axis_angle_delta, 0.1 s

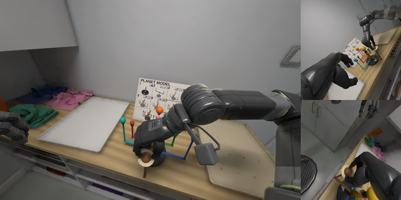R 325 -110 965, 0 3 -100, 44 90 3, 16, tips 14 24 125, 15 65 126, 7 45 62, -10 43 56, -22 42 50. L 375 169 1078, 16 -39 -91, -33 84 -42, 42, tips 15 -18 124, 24 -75 125, 6 -75 125, -10 -40 66, -22 -39 59. Base. Head -23 23. Camera 170 -35 1276, 77 -36 -53, -38 -92 7

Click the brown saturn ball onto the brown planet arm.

right position: -0.1 0.0 -0.3; rotation: -0.37 -0.81 0.46 1.1; gripper: 0.1; thumb: 0.2 2.4 -0.7; index: 0.3 -2.0 -0.7; middle: 0.0 0.0 0.0; ring: 0.0 0.0 0.0; little: 0.0 0.0 0.0
left position: 0.0 0.0 0.0; rotation: 0.76 -0.66 -0.01 0.1; gripper: 4.2; thumb: 0.0 0.0 0.0; index: 0.0 -0.1 0.1; middle: 0.0 -0.1 0.0; ring: 0.0 0.0 0.0; little: 0.0 0.0 -0.1
base: 0.0 0.0 0.0
